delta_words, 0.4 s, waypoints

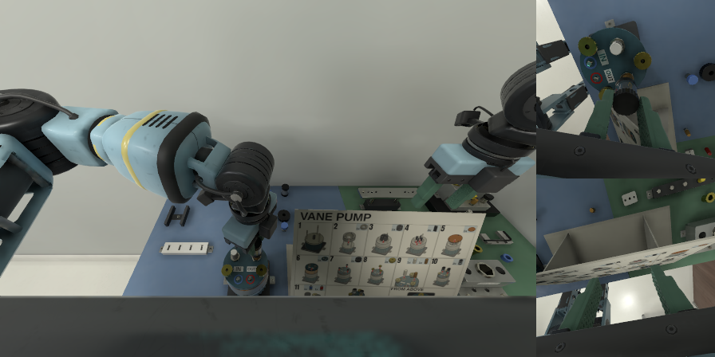R 330 301 230, 0 100 0, 100 0 -1, 60. L -29 400 193, 1 100 -1, 48 1 88, 29. Base. Head 0 46. Camera 622, 0 72 70, 100 0 0

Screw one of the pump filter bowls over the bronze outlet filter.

R right 0 L down 4 away 2 tipaway 1 close 4 B500500500
